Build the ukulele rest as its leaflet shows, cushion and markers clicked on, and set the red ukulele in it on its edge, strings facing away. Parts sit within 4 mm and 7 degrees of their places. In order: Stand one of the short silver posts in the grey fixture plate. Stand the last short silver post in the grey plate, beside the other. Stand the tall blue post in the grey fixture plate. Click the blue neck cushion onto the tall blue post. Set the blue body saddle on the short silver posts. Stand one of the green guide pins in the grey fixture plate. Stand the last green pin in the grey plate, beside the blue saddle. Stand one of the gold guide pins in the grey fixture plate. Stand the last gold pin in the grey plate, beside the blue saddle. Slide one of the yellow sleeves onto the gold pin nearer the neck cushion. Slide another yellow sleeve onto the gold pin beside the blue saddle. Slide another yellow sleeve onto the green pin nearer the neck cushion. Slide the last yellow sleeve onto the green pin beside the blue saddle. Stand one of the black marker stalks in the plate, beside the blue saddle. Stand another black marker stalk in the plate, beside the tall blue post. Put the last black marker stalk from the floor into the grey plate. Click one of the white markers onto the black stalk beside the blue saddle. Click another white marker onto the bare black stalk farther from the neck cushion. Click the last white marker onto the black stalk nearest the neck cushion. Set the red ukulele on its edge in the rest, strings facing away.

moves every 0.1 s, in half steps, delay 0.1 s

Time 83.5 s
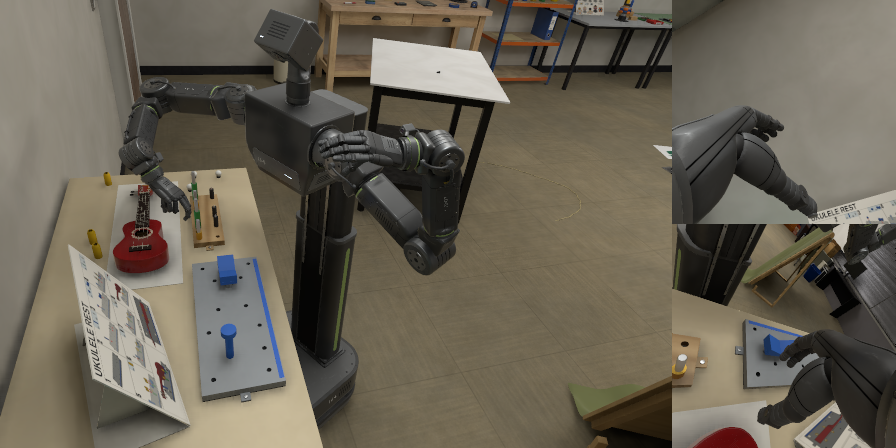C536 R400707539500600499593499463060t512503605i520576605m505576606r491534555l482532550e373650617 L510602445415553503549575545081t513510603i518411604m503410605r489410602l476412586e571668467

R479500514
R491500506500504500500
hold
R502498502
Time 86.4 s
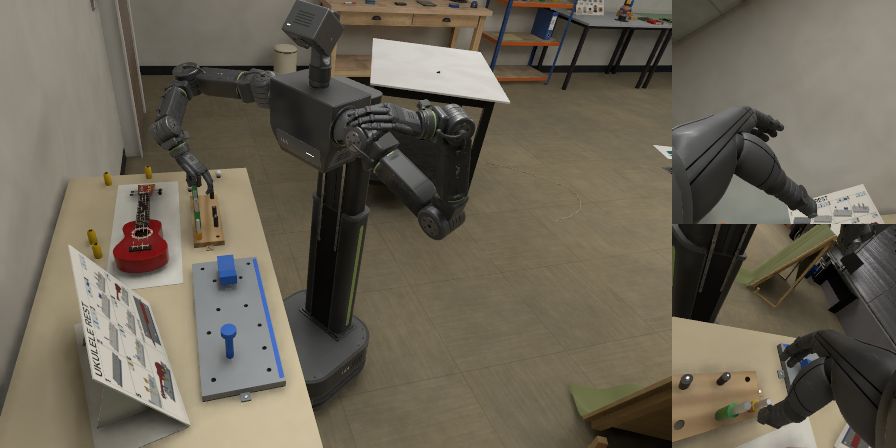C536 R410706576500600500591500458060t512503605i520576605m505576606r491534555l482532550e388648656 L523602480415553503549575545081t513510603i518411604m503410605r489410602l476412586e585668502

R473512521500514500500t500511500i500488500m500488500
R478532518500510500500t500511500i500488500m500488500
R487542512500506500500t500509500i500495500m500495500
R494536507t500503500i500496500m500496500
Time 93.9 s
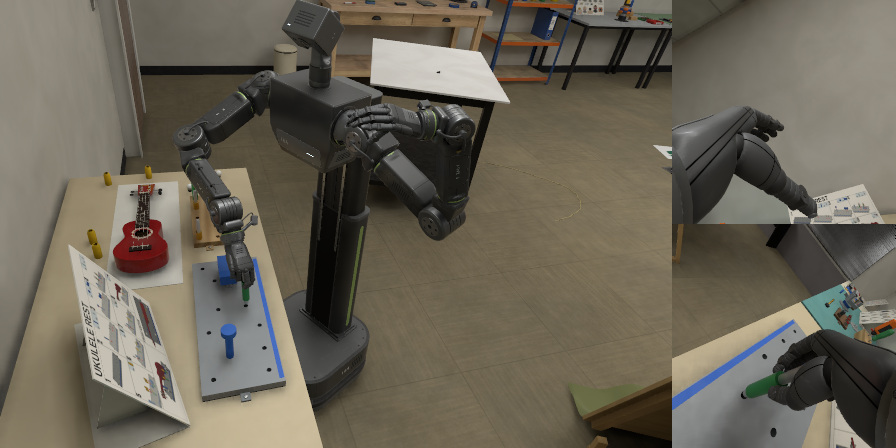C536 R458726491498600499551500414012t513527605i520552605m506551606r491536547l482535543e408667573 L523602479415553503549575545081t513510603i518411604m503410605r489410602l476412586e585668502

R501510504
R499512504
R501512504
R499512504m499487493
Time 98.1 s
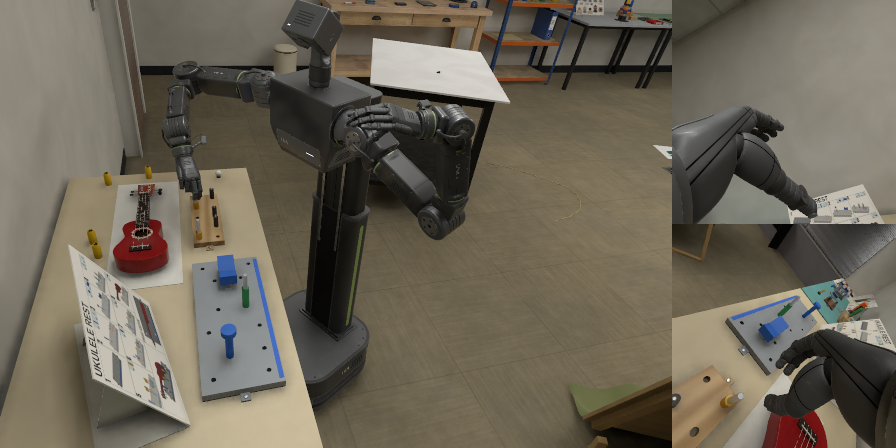C536 R407705567498600498550500414032t512517604i520562605m506562605r491534556l482533550e388648656 L523602479415553503549575545081t513510603i518411604m503410605r489410602l476412586e585668502

R456506630
R460508630
R464510631502498498500e576468586
R466510632e576472574
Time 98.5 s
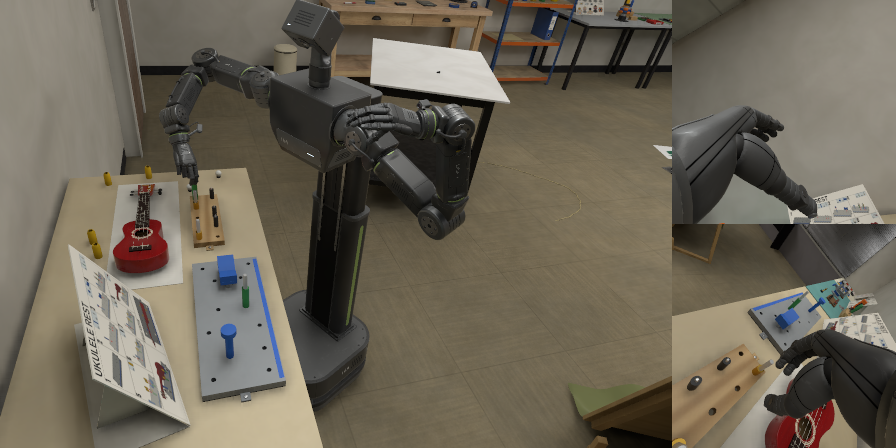C536 R400706589498600499550500414032t512517604i520562605m506562605r491534556l482533550e400641676 L523602480415553503549575545081t513510603i518411604m503410605r489410602l476412586e585668502

R470512631502500498500e578476566
R475516626
R480522612502500498500
R484522593502500498500
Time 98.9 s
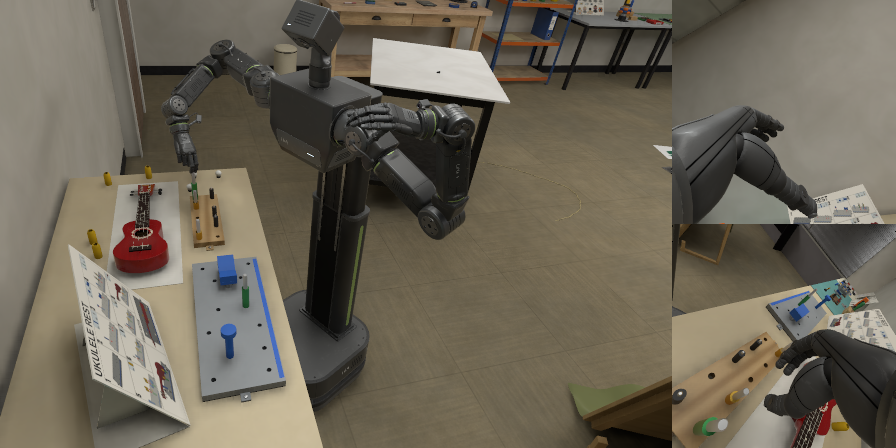C536 R395708611499600499550500414032t512517604i520562605m506562605r491534556l482533550e414636688 L523602480415553503549575545081t513510603i518411604m503410605r489410602l476412586e585668502

R490524567
R495522544
R497516522
R500508510
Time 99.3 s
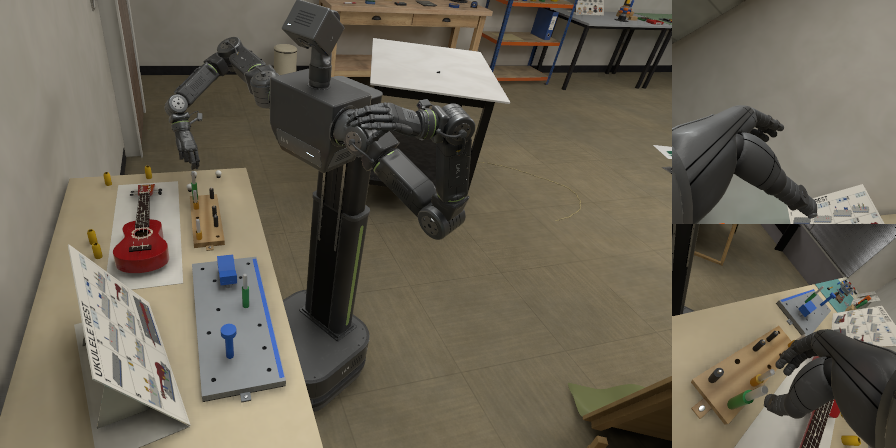C536 R393712623500600500550500414032t512517604i520562605m506562605r491534556l482533550e420635692 L523602480415553503549575545081t513510603i518411604m503410605r489410602l476412586e585668502

hold
hold
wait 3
R500500498
hold
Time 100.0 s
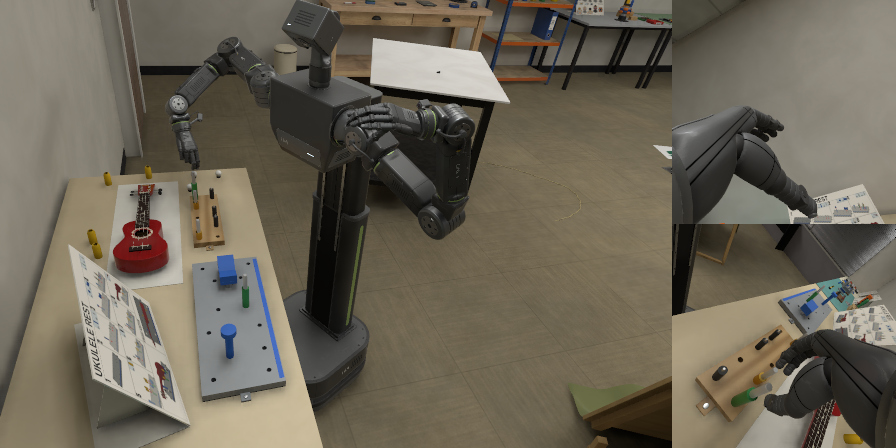C536 R393713623500600500550500414032t512517604i520562605m506562605r491534556l482533550e420634692 L523602480415553503549575545081t513510603i518411604m503410605r489410602l476412586e585668502

hold
hold
R500518500
R498536498
R498560498
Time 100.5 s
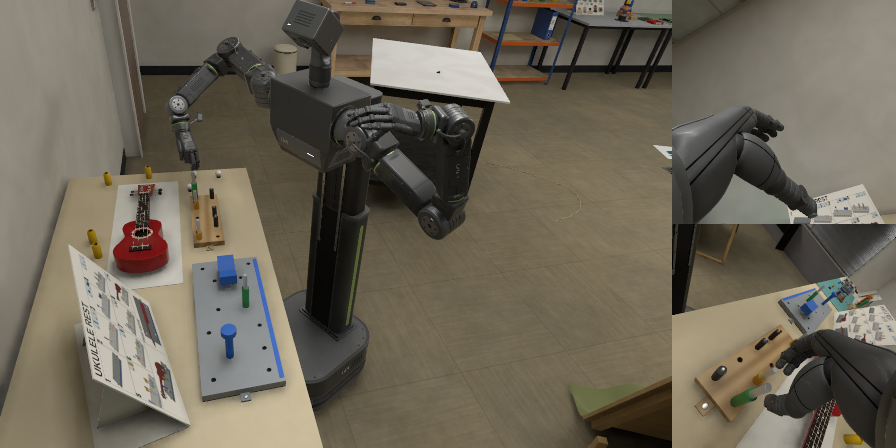C536 R393714623500600500550500414032t512517604i520562605m506562605r491534556l482533550e419635692 L523602480415553503549575545081t513510603i518411604m503410605r489410602l476412586e585668502

R500572500
R500574502500500500500
R502566502
R502552500
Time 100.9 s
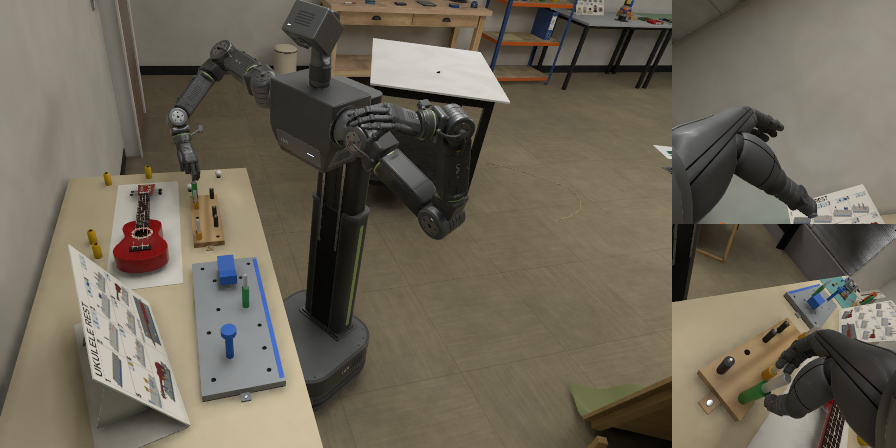C536 R392725623500600500550500414032t512517604i520562605m506562605r491534556l482533550e413637688 L523602480415553503549575545081t513510603i518411604m503410605r489410602l476412586e585668502

R502536500
R502520502
hold
hold
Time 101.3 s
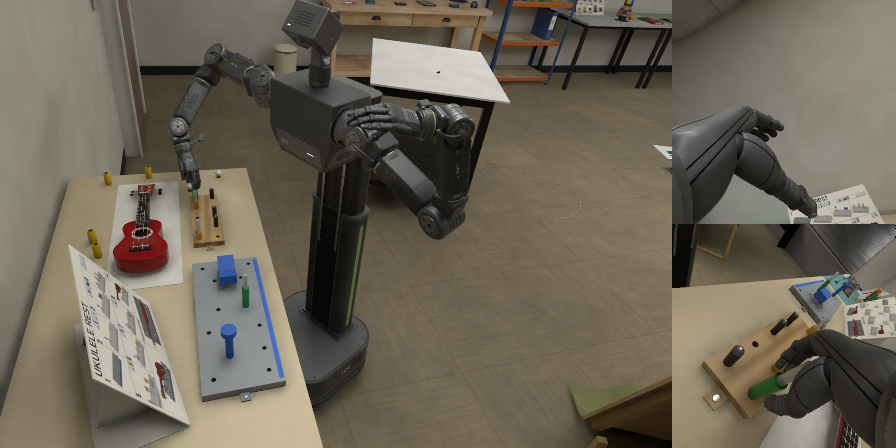C536 R392733623500600500550500414032t512517604i520562605m506562605r491534556l482533550e410639685 L523602480415553503549575545081t513510603i518411604m503410605r489410602l476412586e585668502

hold
Rt500503500i500497500m500497500
Rt500505500i500495500m500495500
Ri500495500
Rt500504500i500495500m500495500
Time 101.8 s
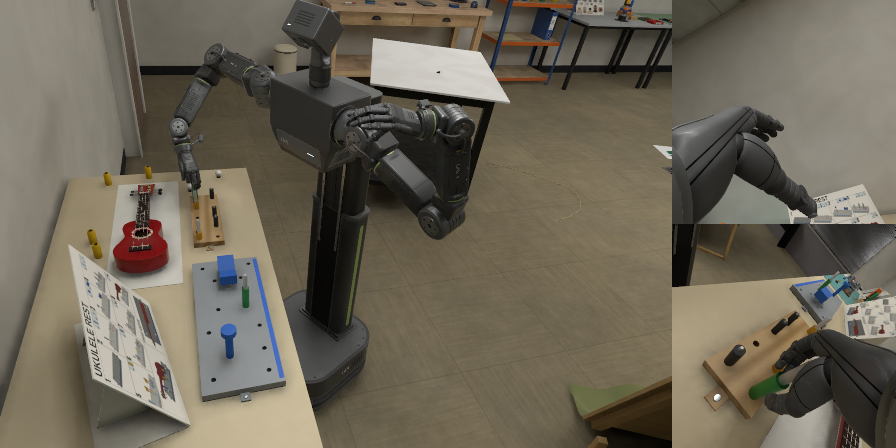C536 R392733623500600500550500414028t513519604i520560605m506560605r491534556l482533550e410639685 L523602480415553503549575545081t513510603i518411604m503410605r489410602l476412586e585668502

Rt500504500i500495500m500495500
Rt500504500i500495500m500495500
Rt500504500i500495500m500495500
Rt500504500i500495500m500495500
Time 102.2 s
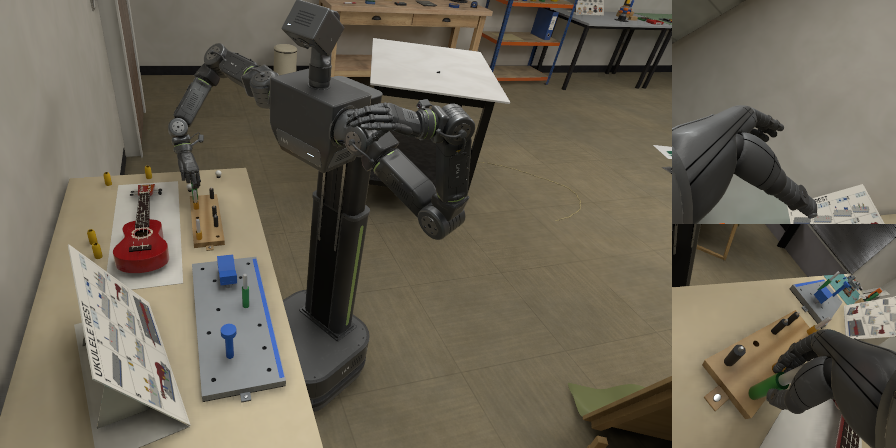C536 R392733623500600500550500414017t513524604i520554605m506554605r491534556l482533550e410639685 L523602480415553503549575545081t513510603i518411604m503410605r489410602l476412586e585668502

Rt500499500m499500500
Rt501508498i499497499m499497498r500500499
Rt502517494i498494497m499493496r500500497l500500498
Rt502520493i498493497m500492496
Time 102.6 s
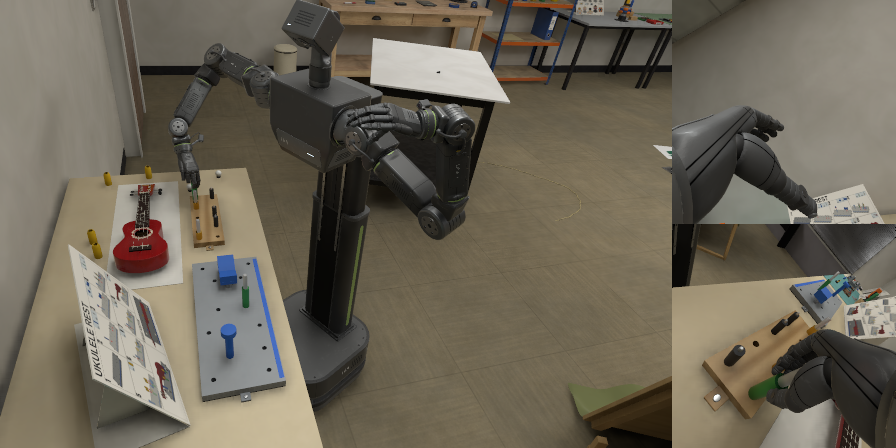C536 R392733623500600500550500414015t513524605i520550606m505552605r491534555l482533550e410639685 L523602480415553503549575545081t513510603i518411604m503410605r489410602l476412586e585668502

R500496500t501515495i499494497m500494497
R500476500i499492498m500493498r500500498l501500498
R502450500m500492497r500500498
R502420500r500500498l501500498
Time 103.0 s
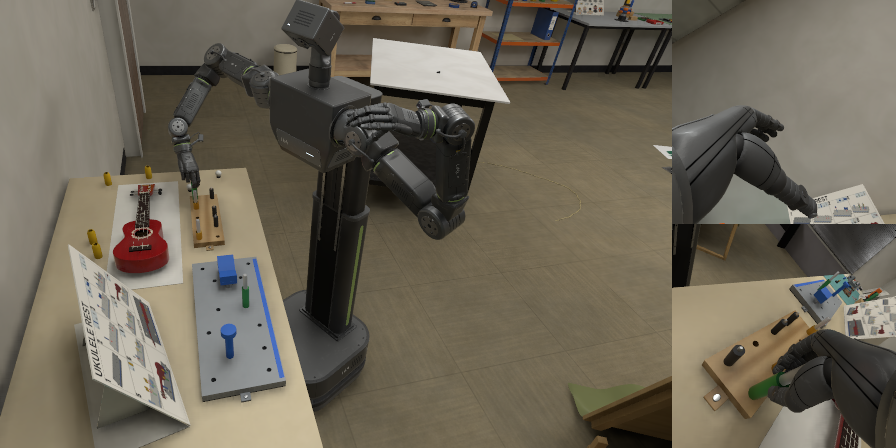C536 R392732623500600500551500414013t513526604i520551605m505552605r492534553l482533548e410639685 L523602480415553503549575545081t513510603i518411604m503410605r489410602l476412586e585668502

R502402500t500515495i499492497r500500498l500500498e548482533
R500402500t501517494i498491496m500491496r500500498
R499416494t501519493i498490496m500490495r500500498l500500498
R494436472m499489495r500501498
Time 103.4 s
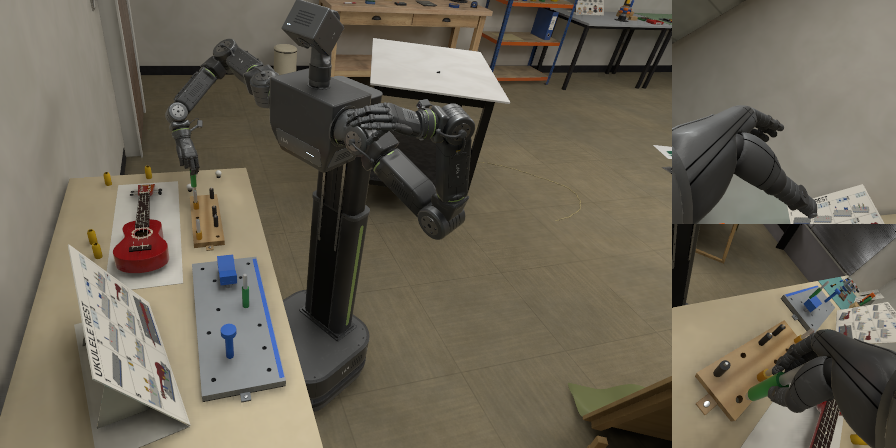C536 R392717622500600500550500414012t513526604i520551605m505552605r492534550l482533545e418636691 L523602480415553503549575545081t513510603i518411604m503410605r489410602l476412586e585668502

R488454442l500501498
R485468409
R483476386
R486482372r500501499l500501499
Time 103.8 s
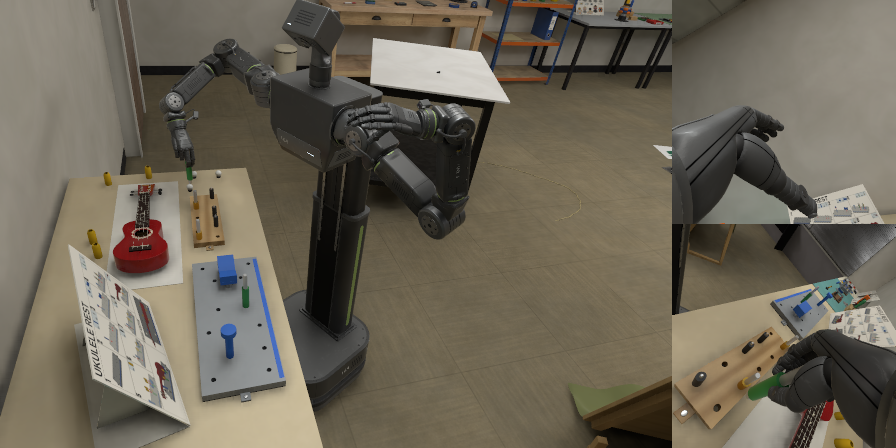C536 R391707614500600500550500414012t513526604i520551605m504551605r492535548l482534543e415636689 L523602480415553503549575545081t513510603i518411604m503410605r489410602l476412586e585668502

R492484365
R501488363
R510490365
R521494365
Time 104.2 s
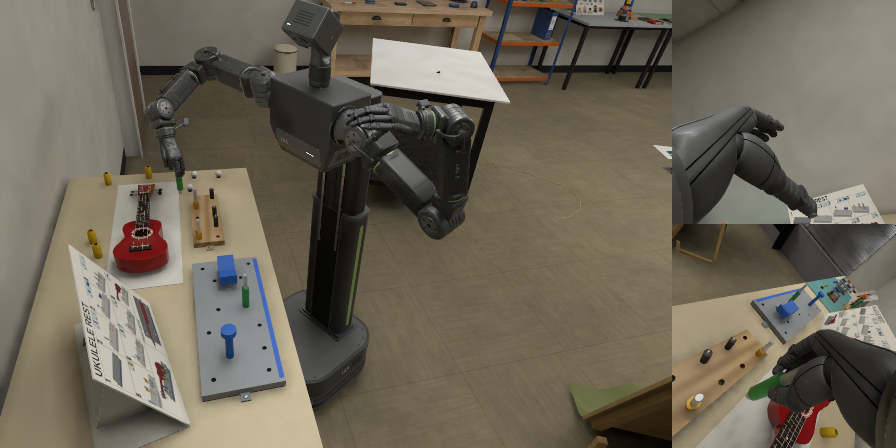C536 R389705591500600501551501414012t513526604i520551605m504551605r492535547l482535542e400641675 L523602479416553503549575545081t513510603i518411604m503410605r489410602l476412586e585668502

R530496367
R542496370
R553498376e454518388
R564500381e462516390
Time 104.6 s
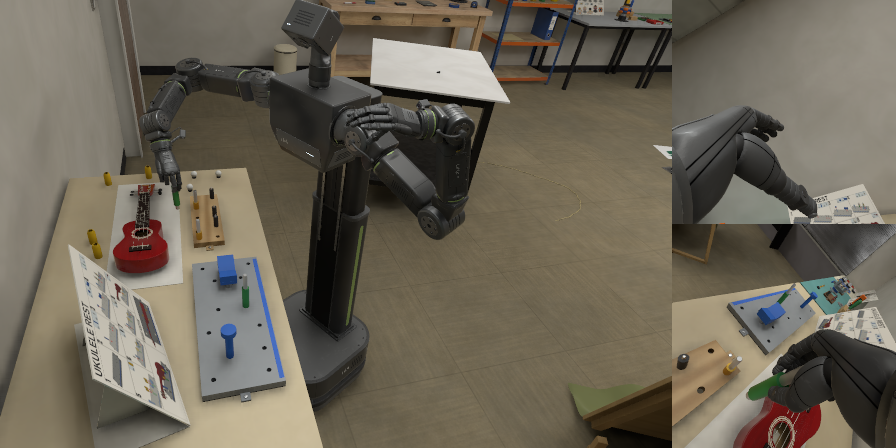C536 R393704567500600501551501414012t513526604i520551605m504551605r492535547l482535542e388646657 L523602479416553503549575545081t513510603i518411604m503410605r489410602l476412586e585668502

R575504387e469510385
R586506396
R594508404498498500500
R603510412
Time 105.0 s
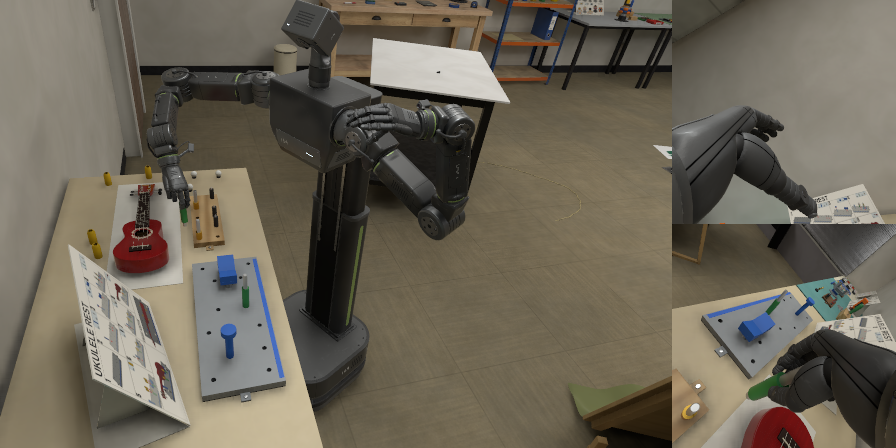C536 R406705546500600501551501414012t513526604i520551605m504551605r492535547l482535542e383648637 L523602479415553503549575545081t513510603i518411604m503410605r489410602l476412586e585668502

R609512419
R615514429t500519493r499501499
R618518435e517522391
R618522444e525524395
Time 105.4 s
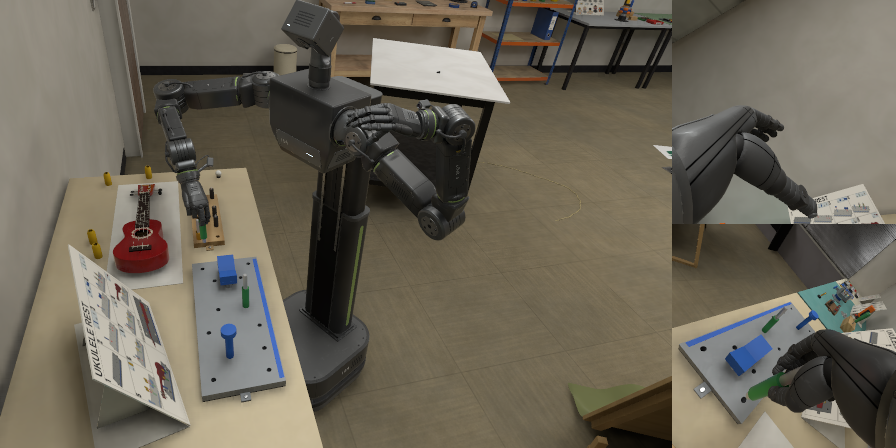C536 R424707531501600501551501414012t513526604i520550605m504551605r492536547l482535542e382652618 L523602479415553503549575545081t513510603i518411604m503410605r489410602l476412586e585668502

R614526453e532528400
R600532464
R579538476
R550550486
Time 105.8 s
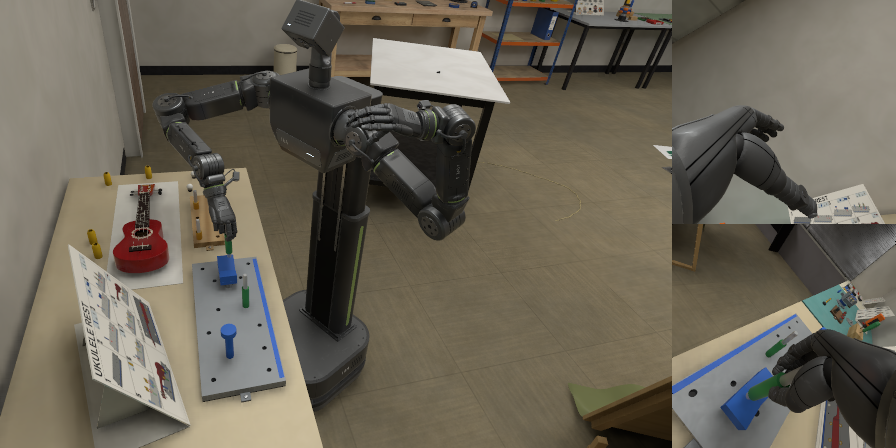C536 R444712522500600501551501414012t512527604i520550605m504551605r491536547l482535542e387657600 L523602479415553503549575545081t513510603i518411604m503410605r489410602l476412586e585668502

R525560497
R508556502
R501544504
R499526504
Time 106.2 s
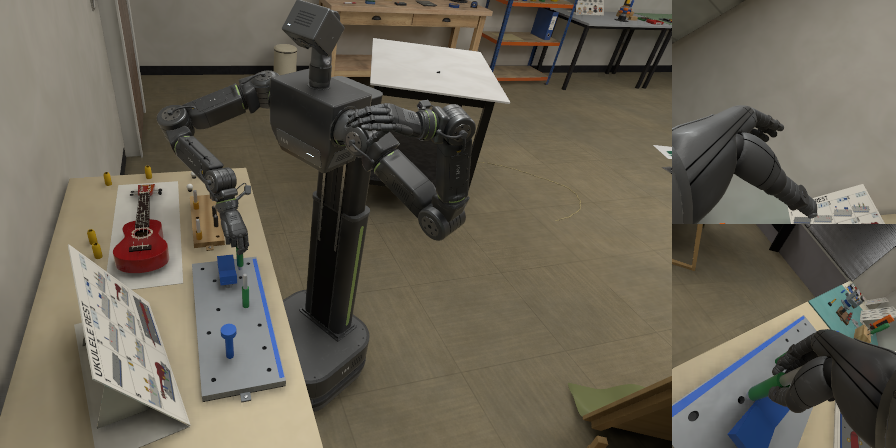C536 R451721520501600501551500414012t512527604i520550605m504551605r491536547l482535542e391664596 L523602479415553503549575545081t513510603i518411604m503410605r489410602l476412586e585668502

hold
R502502502
hold
hold
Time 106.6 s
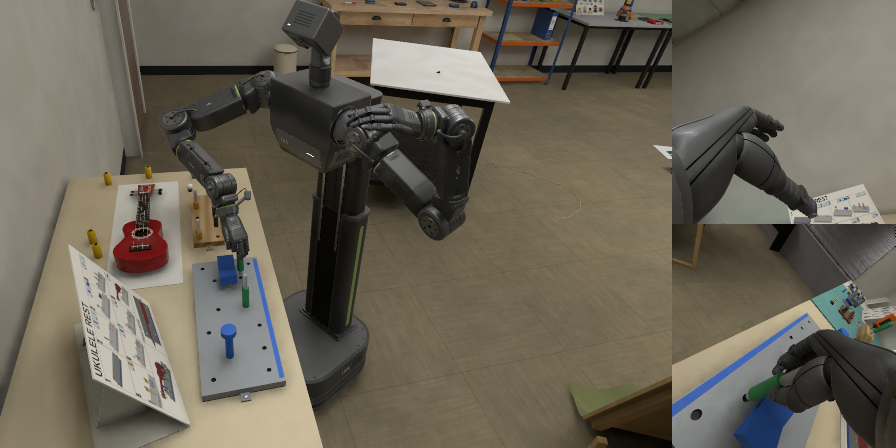C536 R451725520501600501551500414012t512527604i520550605m504551605r491536547l482535542e392666596 L523602479415553503549575545081t513510603i518411604m503410605r489410602l476412586e585668502

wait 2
R499498504
R499496506
hold
R499498504
hold
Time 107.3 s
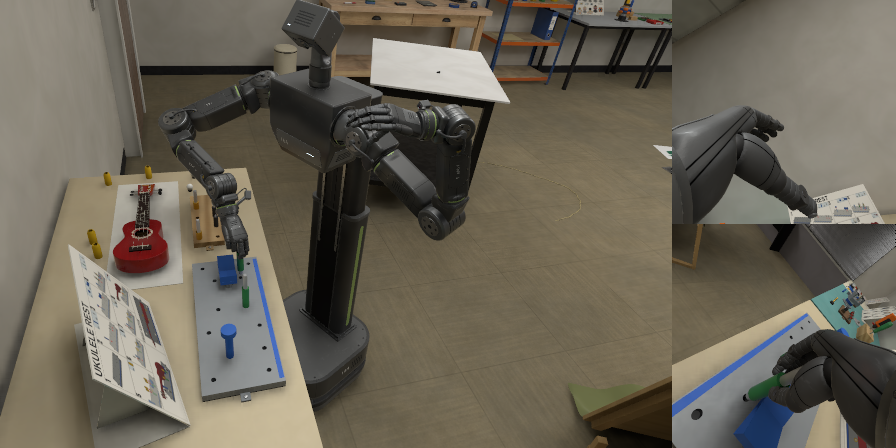C536 R451724520501600500551500414012t512527604i520550605m504551605r491536547l482535542e392665596 L523602479415553503549575545081t513510603i518411604m503410605r489410602l476412586e585668502

hold
R500500502
R502504502498500502500
R501508504
R501512504495500503500
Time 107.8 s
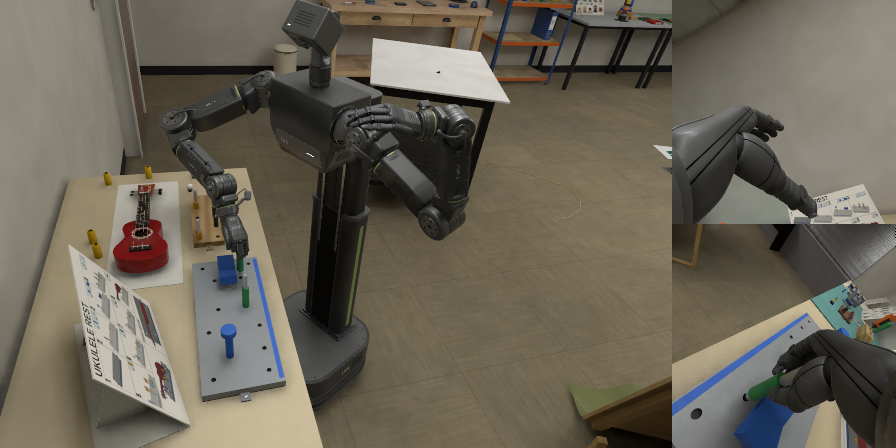C536 R451725520500600500551500414012t512527604i520550605m504551605r491536547l482535542e392666596 L523602479415553503549575545081t513510603i518411604m503410605r489410602l476412586e585668502

R499512504
R500512502
R500512502
R502512502
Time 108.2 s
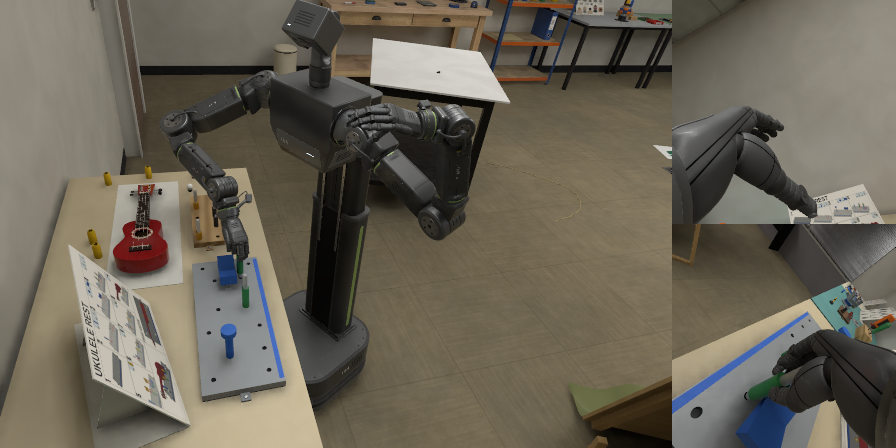C536 R451727520499600498551499414012t512527604i520550605m504551605r491536547l482535542e392667597 L523602479415553503549575545081t513510603i518411604m503410605r489410602l476412586e585668502

R500512502
R499512504
R499514504
R501514504
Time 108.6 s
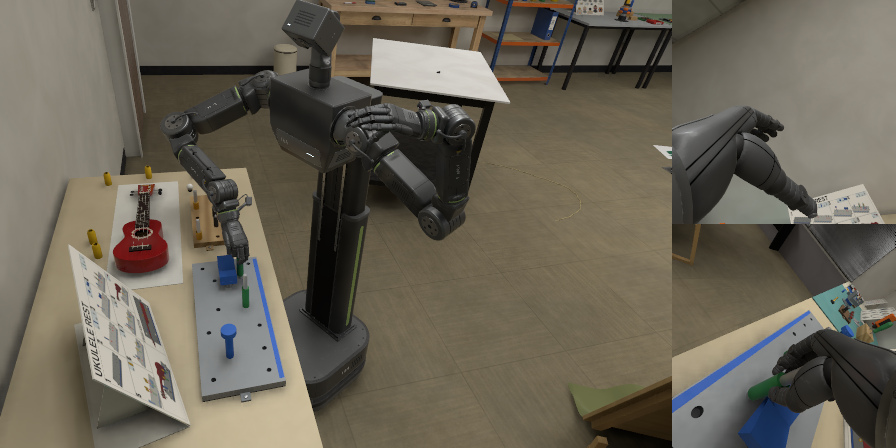C536 R451730520499600498551499414012t512527604i520550605m504551605r491536547l482535542e393669597 L523602479415553503549575545081t513510603i518411604m503410605r489410602l476412586e585668502

R502512502
R500512502
R500510502
Ri498489496
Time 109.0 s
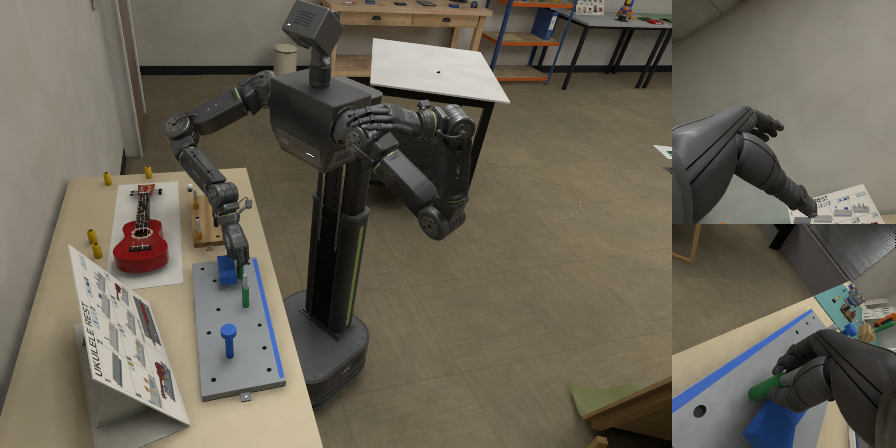C536 R451732520499600498551499414012t512526604i520550605m504551605r491536547l482535542e393670597 L523602479415553503549575545081t513510603i518411604m503410605r489410602l476412586e585668502

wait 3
Rt500510497i499495498m500495498
R499498504t500501500i500500501m500499500
Rt500499500i500501500m500501500
R499496504t500499500i500502500m500502500
Rt500498499i500502499m500502499
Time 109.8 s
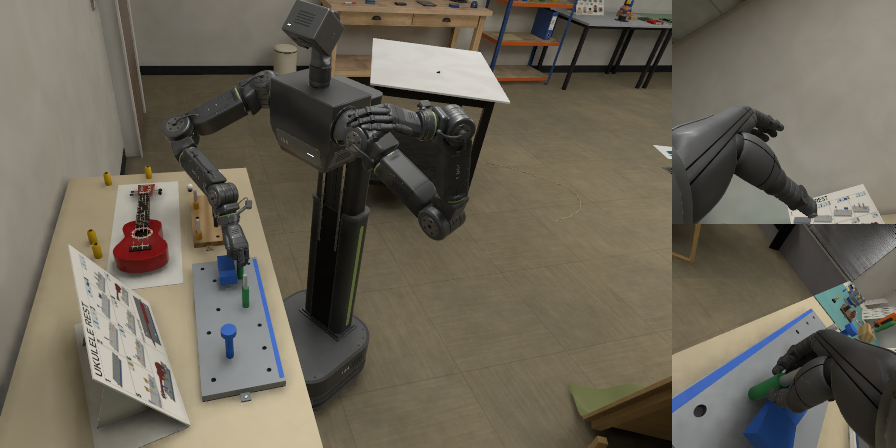C536 R451732520499600498551499414015t512524604i520551606m504553605r491536547l482535542e393671597 L523602479415553503549575545081t513510603i518411604m503410605r489410602l476412586e585668502

R500492502t500498500i500503500m500503500
R500474502t500492500i500509500m500508500r500499503l500499503
R502454502t501494500m501507500e489470494
R502430502t501495500r500498506l501498505
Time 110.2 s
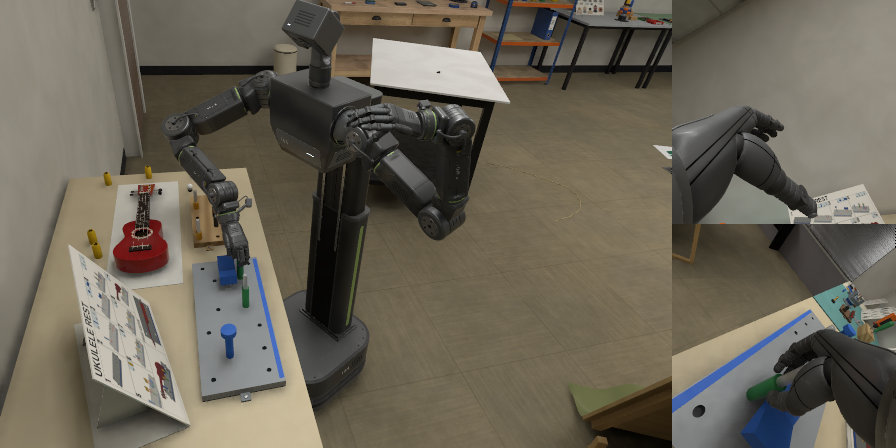C536 R451730520499600498551499414025t512520604i520557605m504558605r491536548l481534544e393670597 L523602479415553503549575545081t513510603i518411604m503410605r489410602l476412586e585668502

R501418504m501502500r500500504l500499502
R496420507
R487432512r500500502l500500501
R463448529
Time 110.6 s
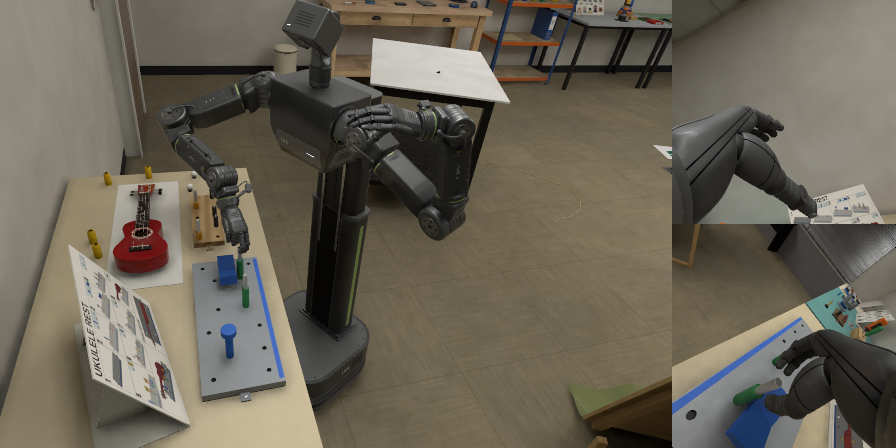C536 R450717520499600498551499414032t512517604i520561605m505562605r491535553l481533547e390662597 L523602479415553503549575545081t513510603i518411604m503410605r489410602l476412586e585668502

R439460544
R419472564r500500501l501500501
R408480578r500500501l501500501
R404488588e477466618
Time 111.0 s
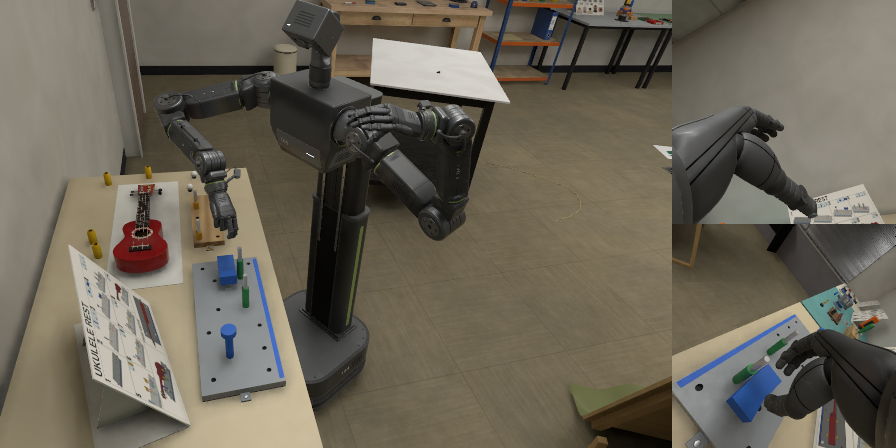C536 R440710528499600498551499414032t512517604i520561605m505562605r491534554l482533548e385656607 L523602479415553503549575545081t513510603i518411604m503410605r489410602l476412586e585668502

R407492593l500500501e486468622
R412496598502500498500r500499501l500500502e496472624
R415500600e506478624
R420502606e516480626
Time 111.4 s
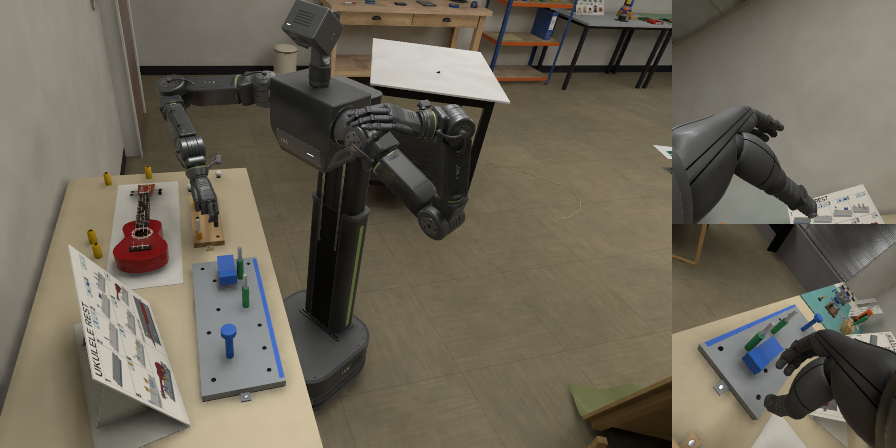C536 R423708544499600498551498414032t512517604i520561605m505562605r491534555l482533550e382651628 L523602479415553503549575545081t513510603i518411604m503410605r489410602l476412586e585668502

R425506611502500500500e525478620
R431508614
R436510617
R443514621
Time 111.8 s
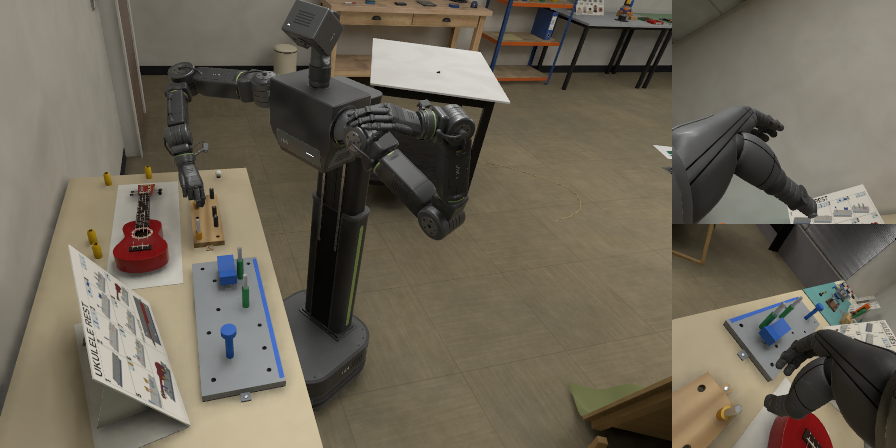C536 R410709563499600498551499414032t512517604i520561605m505562605r491534556l482533550e386647651 L523602479415553503549575545081t513510603i518411604m503410605r489410602l476412586e585668502

R451518623
R457522624
R461524625
R468530622504500501500
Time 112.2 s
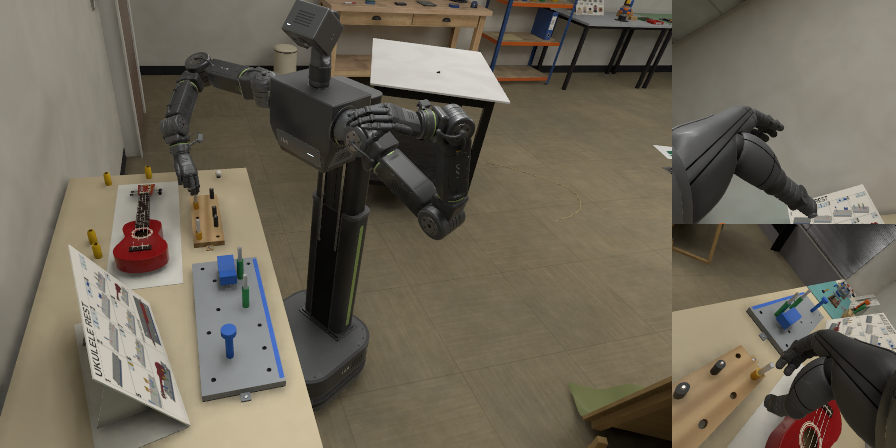C536 R401712584500600498551499414032t512517604i520561605m505562605r491534556l482533550e395644670 L523602480415553503549575545081t513510603i518411604m503410605r489410602l476412586e585668502

R475534617
R483540601
R489542581
R495538554
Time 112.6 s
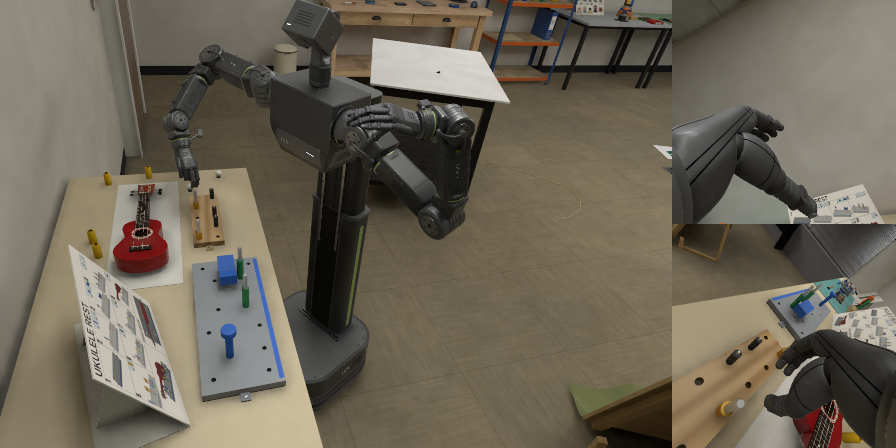C536 R397718603499600499551500414032t512517604i520561605m505562605r491534556l482533550e405640682 L523602480415553503549575545081t513510603i518411604m503410605r489410602l476412586e585668502

R498532530
R499520514
hold
hold
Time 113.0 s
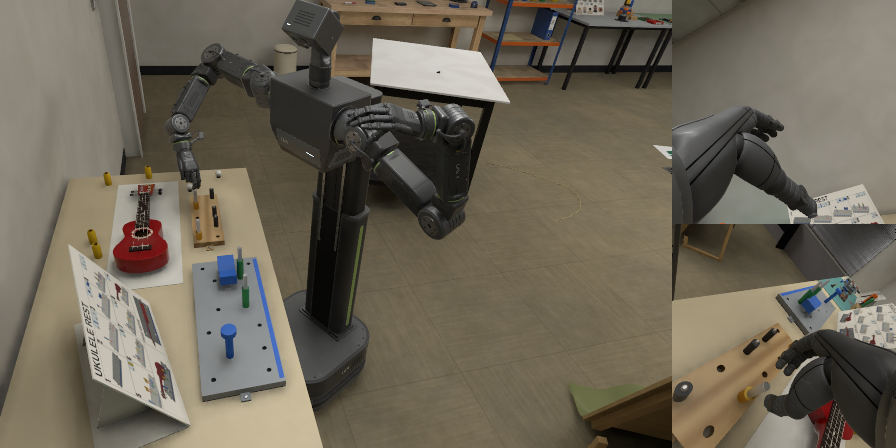C536 R396724608499600500551500414032t512517604i520561605m505562605r491534556l482533550e407639683 L523602480415553503549575545081t513510603i518411604m503410605r489410602l476412586e585668502

hold
hold
hold
R502500500
R502500498
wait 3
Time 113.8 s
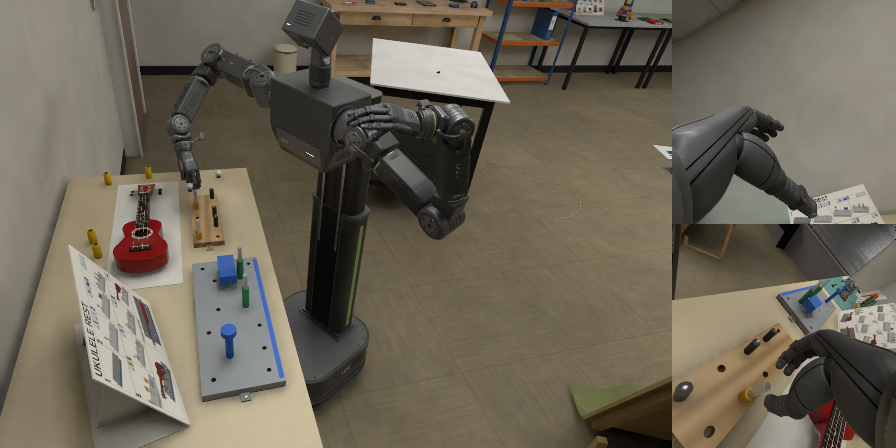C536 R396724608499600500551500414032t512517604i520561605m505562605r491534556l482533550e407639683 L523602480415553503549575545081t513510603i518411604m503410605r489410602l476412586e585668502

R502516502500500498500
R502536502
R502560502
R500572502
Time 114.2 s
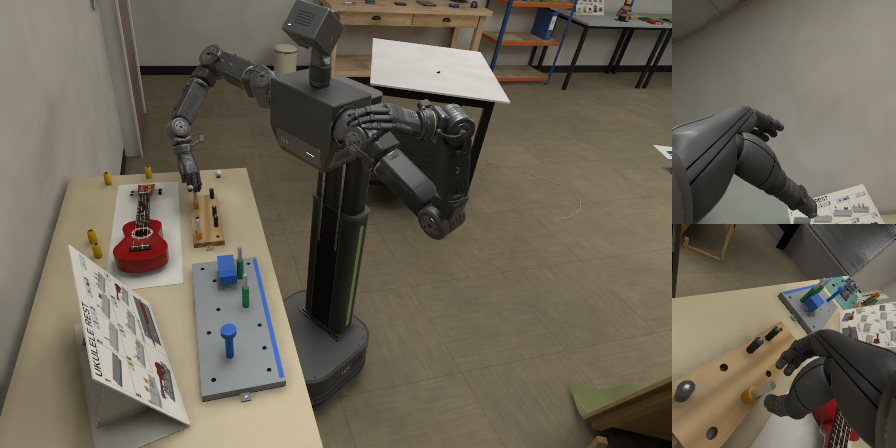C536 R397728608500600500551500414032t512517604i520561605m505562605r491534556l482533550e406640682 L523602480415553503549575545081t513510603i518411604m503410605r489410602l476412586e585668502

R500574502
R500564502
R502550502
R502534500
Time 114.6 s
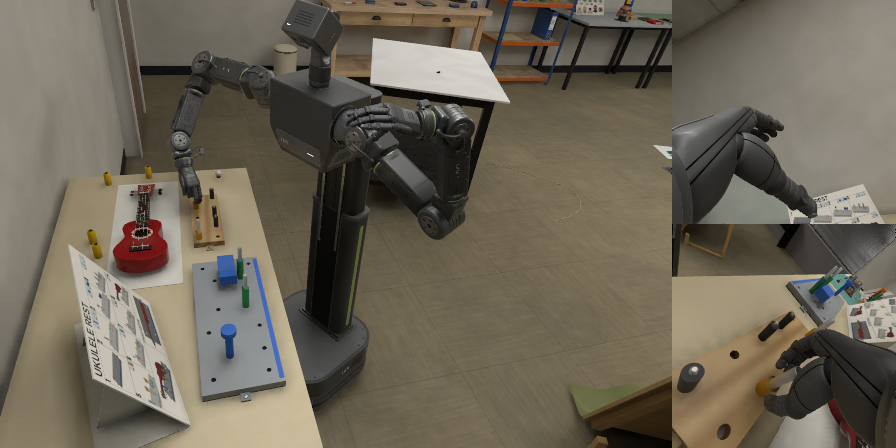C536 R396740608501600500551500414032t512517604i520561605m505562605r491534556l482533550e401644676 L523602479415553503549575545081t513510603i518411604m503410605r489410602l476412586e585668502

R502518500
hold
R502502502
hold
